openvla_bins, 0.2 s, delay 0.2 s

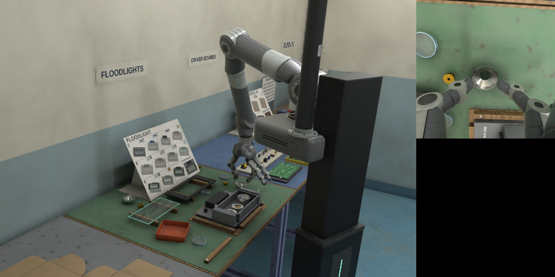R 164 183 1966, -4 95 31, 86 19 -47, 41, tips 0 -33 176, 30 125 157, 0 31 178, -30 125 157. Base. Camera 830, 4 -95 -31

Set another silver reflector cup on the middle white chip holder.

128 132 129 128 128 128 69 128 128 128 128 128 128 128 128 128 128 128 128 128 128 128
